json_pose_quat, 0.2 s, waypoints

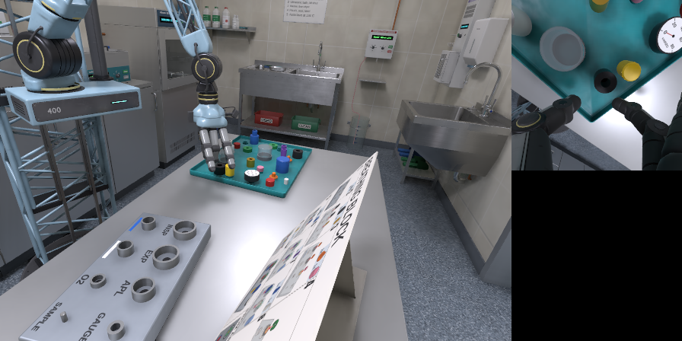R 534 246 60, 6 -3 -100, 90 -44 6, 49, tips 0 -38 176, 30 125 157, 0 35 178, -30 125 157. Base. Camera 1180 -348 439, -55 72 -43, 77 63 6
{"arm": {"position": [0.534, 0.246, 0.060], "rotation": [0.025, 0.848, 0.529, 0.017], "gripper": 0.049, "thumb": [0.000, -0.038, 0.176], "index": [0.030, 0.125, 0.157], "middle": [0.000, 0.035, 0.178], "ring": [-0.030, 0.125, 0.157]}, "base": [0.000, 0.000, 0.000]}

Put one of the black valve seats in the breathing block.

{"arm": {"position": [0.537, 0.249, 0.085], "rotation": [0.027, 0.891, 0.454, 0.014], "gripper": 0.050, "index": [0.030, 0.124, 0.157], "middle": [0.000, 0.036, 0.178], "ring": [-0.030, 0.124, 0.157]}}
